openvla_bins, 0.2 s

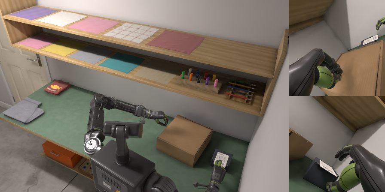R 462 462 1565, 37 2 93, 24 -97 -8, 69, tips 15 6 125, 23 89 125, 6 90 125, -10 40 66, -21 39 60. L 148 204 1743, 52 69 49, -85 44 28, 0, tips 13 -41 122, 21 -50 125, 5 -50 125, -12 -51 122, -28 -53 109. Base. Camera 1384, 0 -82 -58

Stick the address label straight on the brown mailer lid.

131 129 133 131 130 127 160 128 131 128 128 125 128 128 125 128 128 128 128 128 128 128 128 128 128 128 128 128 0 128 128 128 128 128 128 128 128 128 128 128 128 128 128 128 128 128 128
